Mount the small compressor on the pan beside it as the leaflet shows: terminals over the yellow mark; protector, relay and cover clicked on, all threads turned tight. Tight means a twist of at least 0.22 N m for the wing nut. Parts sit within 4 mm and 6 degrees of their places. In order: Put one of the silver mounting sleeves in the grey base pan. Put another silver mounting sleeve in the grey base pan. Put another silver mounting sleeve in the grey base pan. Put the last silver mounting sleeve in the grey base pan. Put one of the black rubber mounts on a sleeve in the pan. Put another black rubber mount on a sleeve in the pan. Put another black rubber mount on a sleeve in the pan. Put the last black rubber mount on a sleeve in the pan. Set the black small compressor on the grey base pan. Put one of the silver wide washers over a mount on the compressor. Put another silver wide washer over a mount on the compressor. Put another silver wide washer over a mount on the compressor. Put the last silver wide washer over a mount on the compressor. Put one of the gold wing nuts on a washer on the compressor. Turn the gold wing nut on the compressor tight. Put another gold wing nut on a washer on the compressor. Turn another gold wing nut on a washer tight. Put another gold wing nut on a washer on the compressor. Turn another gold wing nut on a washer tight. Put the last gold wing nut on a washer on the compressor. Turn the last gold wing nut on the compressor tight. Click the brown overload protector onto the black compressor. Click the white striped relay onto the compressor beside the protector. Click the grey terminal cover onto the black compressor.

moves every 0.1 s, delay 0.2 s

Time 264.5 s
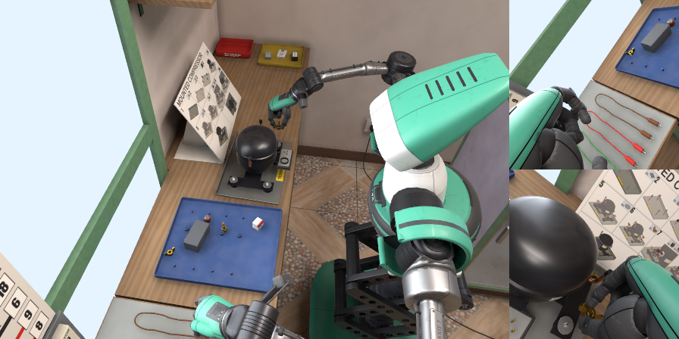C547 R524730516500600499402501521004t516532625i516559626m507544567r490542559l478541554e628686540 L486705326500600500579500439027t516482606i517424607m506457574r490460566l479461559e579686288

R501516505501502501500t501510497m500501497
Rr500501498l500501498
Rt502508498i501493498
Rt501506499i500495499m500499501r500500501l501499501
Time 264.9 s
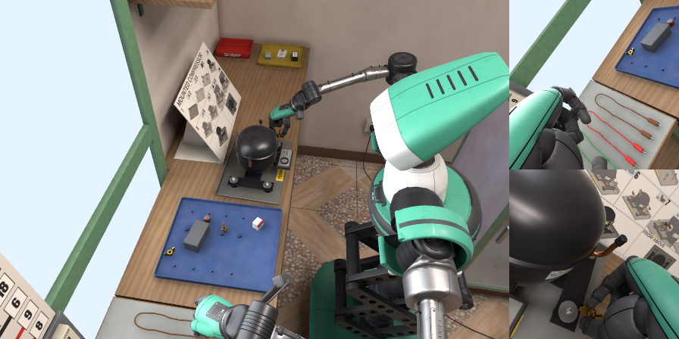C547 R525744521500600499404501528004t515533625i516558626m507545565r490542558l478541552e630686540 L486705326500600500579500439027t516482606i517424607m506457574r490460566l479461559e580685288

Rm500499503r500499502l501499502
Rr500499503l501499503
Rm500500503r500499502
R499499499
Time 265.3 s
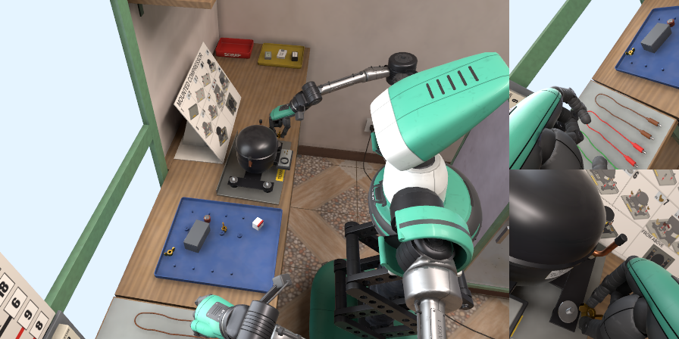C547 R525744521500600499404500529004t515532625i516559626m507544565r490542558l478541552e630686540 L486705326500600500579500439027t516482606i517424607m506457574r490460566l479461559e580685288

hold
hold
hold
R498504493
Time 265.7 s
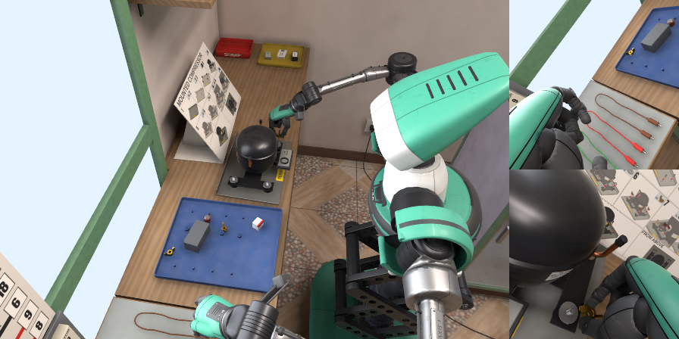C547 R525743520500600499404500529004t515532625i516559626m507544568r490542560l479541554e630686540 L486705326500600500579500439027t516482606i517424607m506457574r490460566l479461559e580685288

R497508487501500501500
R497508489
R499506496501500501500
R499504501
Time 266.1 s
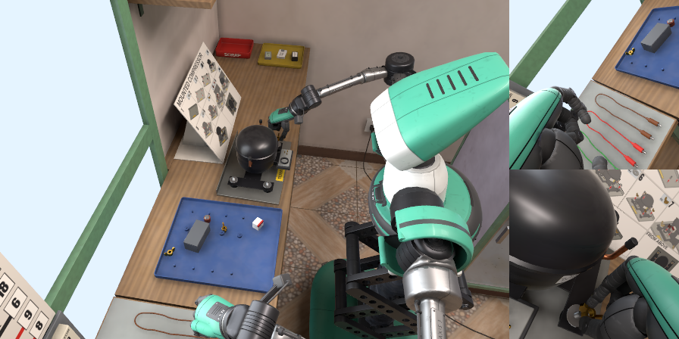C547 R524746517499600500404499529004t515532625i516559626m507544568r490542560l479541554e628687540 L486705326500600500579500439027t516482606i517424607m506457574r490460566l479461559e580685288

R499503502
R499501501
R500501499
R501501499
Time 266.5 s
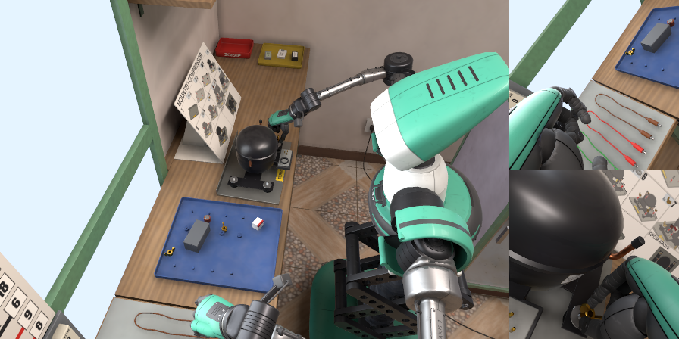C547 R523747517498600500404498529005t515532625i516559626m507544568r490542560l479541554e627687540 L486705326500600500579500439027t516482606i517424607m506457574r490460566l479461559e580685288

R502501500
R501501502
R499501502
R499502501
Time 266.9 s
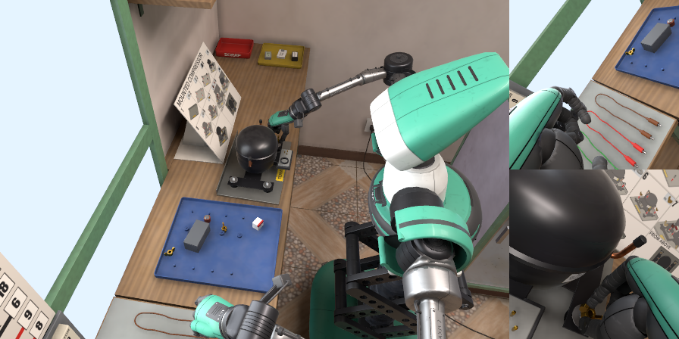C547 R524747517498600500404498529004t515532625i516559626m507544568r490542560l479541554e627687540 L486705326500600500579500439027t516482606i517424607m506457574r490460566l479461559e580685288

R500503500
R500504499
R500504500t499508498i501493498
Rt499509497i501492497m500500499
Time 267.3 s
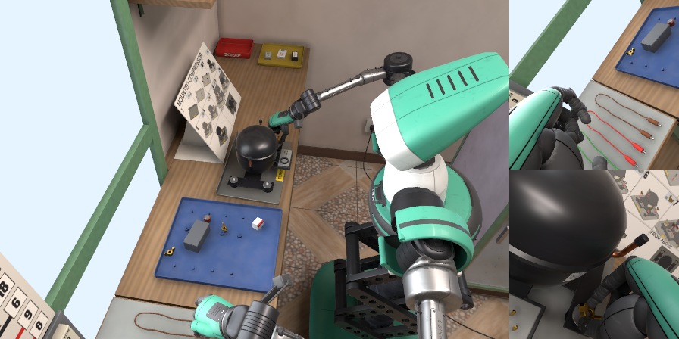C547 R523748517498600500404498529005t516532625i516559626m507544568r490542560l479541554e627687541 L486705326500600500579500439027t516482606i517424607m506457574r490460566l479461559e580685288

Rt499510497r500500499l500500499
Ri501491497m500500498r500501498
Rt499511497m500500497l500501498
Ri502490497r500501498l500501498
Rt500505499i501495499m500500499r500500499l500500499
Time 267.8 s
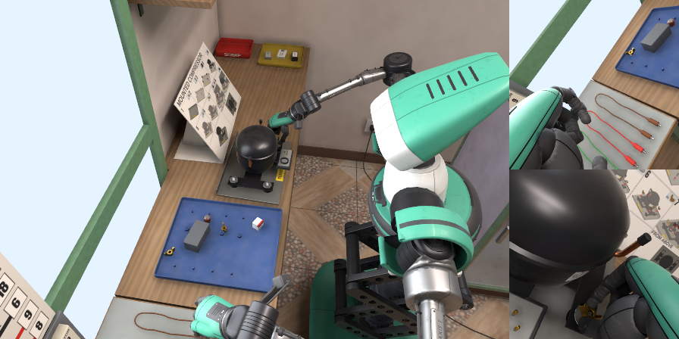C547 R523749517498600500404498529004t516532625i516558626m507544567r490542559l478541554e627687541 L486705326500600500579500439027t516482606i517424607m506457574r490460566l479461559e580685288

R500500501499500498500t500499500i500500499m500500502r500499501l500499501
R500499500i499501500
R500499500t500498500i500501500
R500498500t500498500i500502500
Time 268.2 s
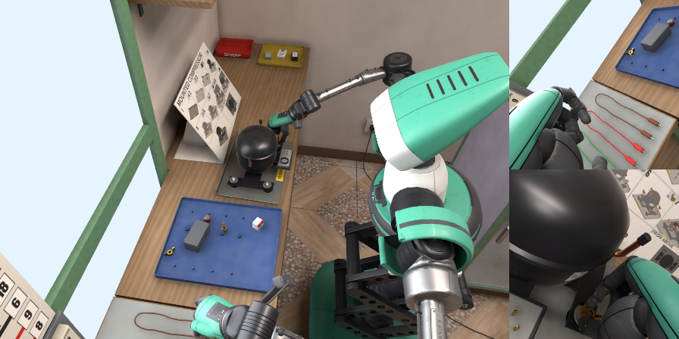C547 R523749517500600500404500529006t516531625i516559626m507544566r490542558l478541553e626687541 L486705326500600500579500439027t516482606i517424607m506457574r490460566l479461559e580685288

Rt500497500i500503500
R501498501t499493499i499510499m500500502r500500502l500500502
R503497501t499489500i499514500m500498504r500498503l501499504
R506497501t499488500i499515500r500498504
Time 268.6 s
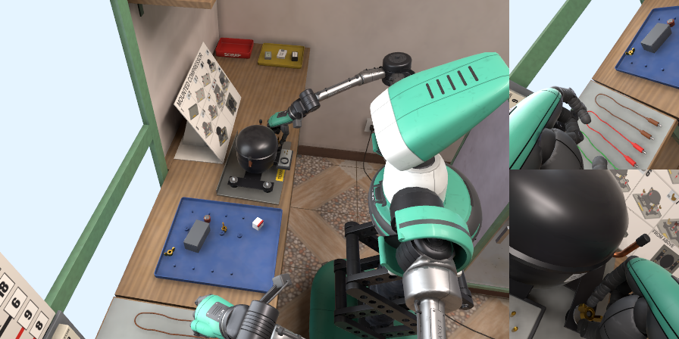C547 R523748517500600500404500529009t516529625i516561626m507544567r490541559l478540553e626687541 L486705326500600500579500439027t516482606i517424607m506457574r490460566l479461559e580685288

R509498501t500492500m499499504r500498503l501499504
R511499502m499501504r500500502l500500502
R512499504r500500502l500500502
R512499505
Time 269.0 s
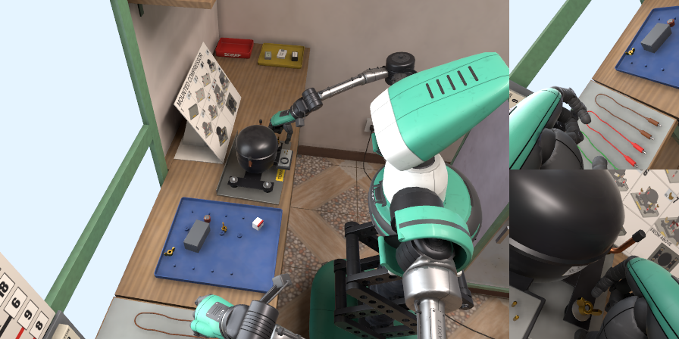C547 R526748518500600500404500529028t515517625i515577626m506542572r490539563l479539558e629686540 L486705326500600500579500439027t516482606i517424607m506457574r490460566l479461559e580685288

R513499506r500500502
R515500502r500501501
R517500496
R515501490
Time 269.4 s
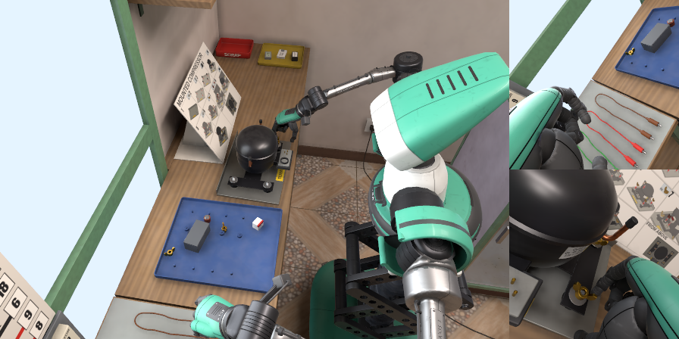C547 R531747520500600500404500529030t515516625i515579626m506544574r490539565l479539559e634685538 L486705326500600500579500439027t516482606i517424607m506457574r490460566l479461559e580685288

R510501485i501495500e506501498
R503501482e495505501
R496500482i502493499
R489499484i502493499
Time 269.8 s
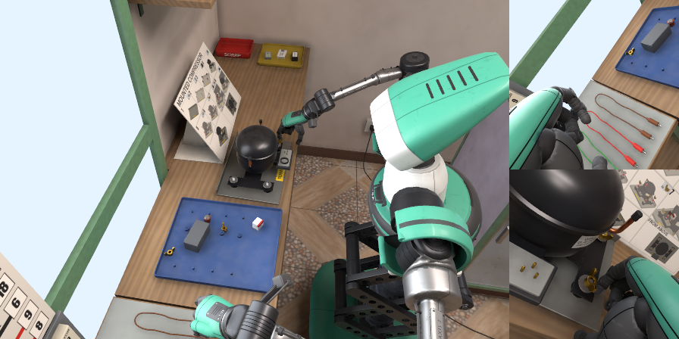C547 R536748516500600500404500529032t515516625i514582626m506544574r490540566l479539559e639684537 L486705326500600500579500439027t516482606i517424607m506457574r490460566l479461559e580685288

R484499488
R481500496
R481501504i501502501
R485500511i500505501
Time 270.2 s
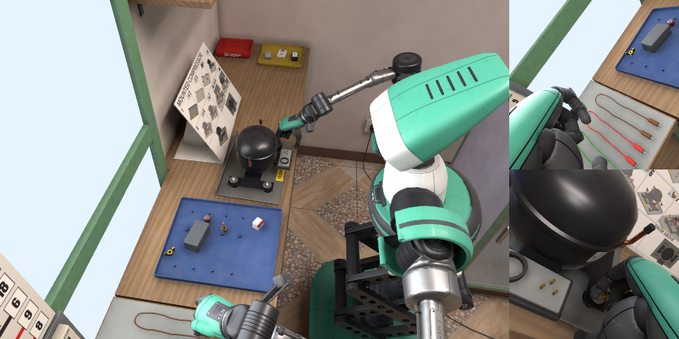C547 R532747510500600500404500529027t515516625i516572624m506544574r490540566l479539559e634686539 L486705326499600500579501439027t516482606i517424607m506457574r490460566l479461559e579686288

R491500516i499506501
R498500519i499506501
R505500519i498506500
R511500515i498506500
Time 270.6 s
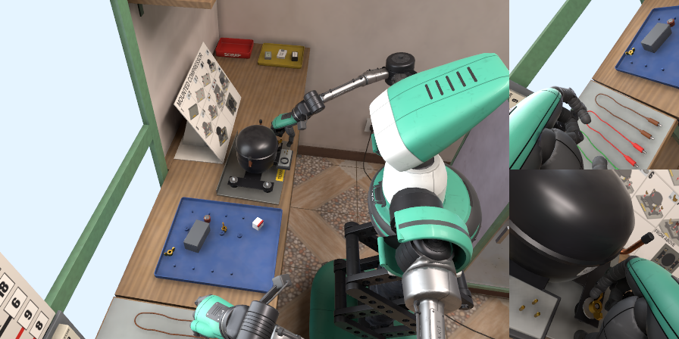C547 R527748514500600500404500528028t515516625i516574625m506544574r490540566l479539559e629687540 L486705326500600500579500439027t516482606i517424607m506457574r490460566l479461559e579686288

R516500510
R518500503
R519500495
R515500489i499496500
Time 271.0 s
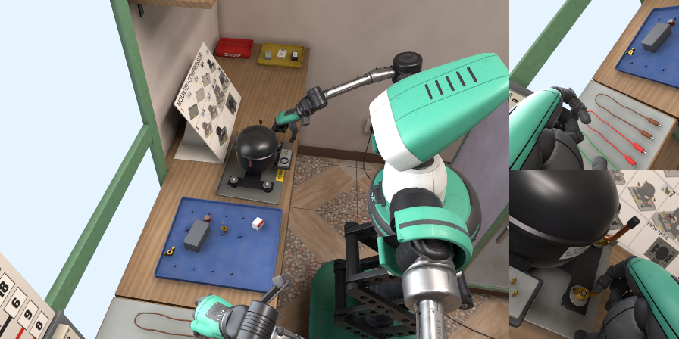C547 R531748519500600500404500528032t515516625i515582626m506544574r490540566l479539559e634685538 L486705326500600500579500439027t516482606i517424607m506457574r490460566l479461559e579686288

R509500484i500494500
R502500482i501493500
R495500481i502492500
R488500483i503492500
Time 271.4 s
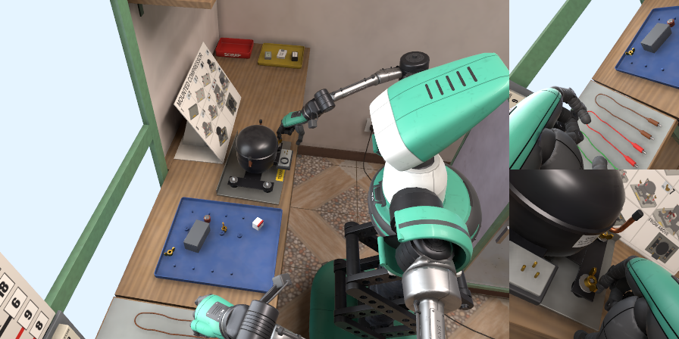C547 R536748516500600500404500529033t515516625i513584625m506544574r490540566l479539559e639684537 L486705326500600500579500439027t516482606i517424607m506457574r490460566l479461559e579686288

R483500488i502493500
R481500497
R481500505i501501500
R486500512i501503500
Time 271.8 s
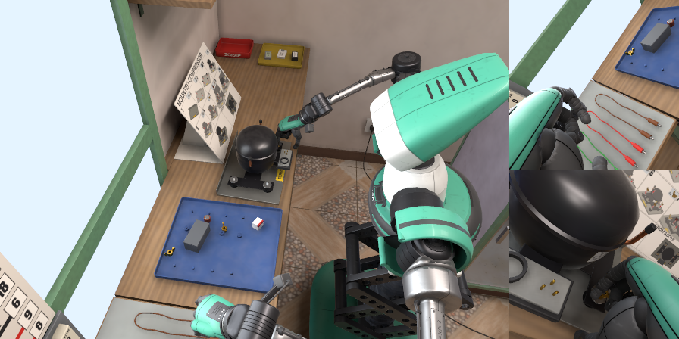C547 R532748511500600500404500529028t515516625i515573625m506544574r490540566l479539559e633685539 L486705326500600500579500439027t516482606i517424607m506457574r490460566l479461559e579686288

R492500517i500505500
R499500519i499507500
R506500518i499507501e511501496
R512500514i498507501
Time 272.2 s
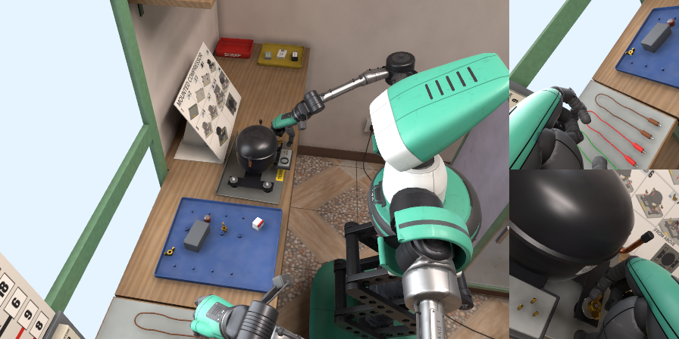C547 R527748515500600500404500528027t515516625i517572625m506544574r490540566l479539559e629686540 L486705326500600500579500439027t516482606i517424607m506457574r490460566l479461559e579686288

R517500509i498504500
R519500501
R518500494i499498500
R513500488i500496500
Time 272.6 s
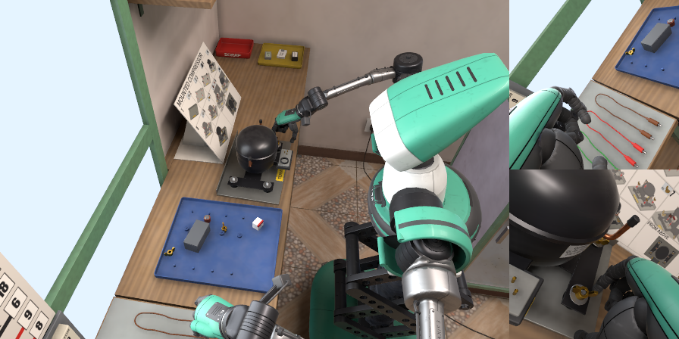C547 R531748519500600500404500528032t515516625i515583626m506544574r490540566l479539559e635686538 L486705326500600500579500439027t516482606i517424607m506457574r490460566l479461559e579686288

R508500483i500493500
R501500482i501492500
R494500482i502491500
R487500485i502492500
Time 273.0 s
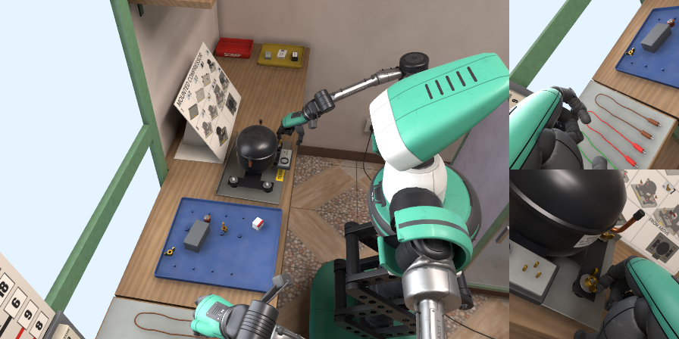C547 R536748515500600500404500529033t515516625i513583625m506544574r490540566l479539559e639684537 L486705326500600500579500439027t516482606i517424607m506457574r490460566l479461559e579686288

R483500489i503493500
R481500498
R482501506i501501500
R487501513i500504500
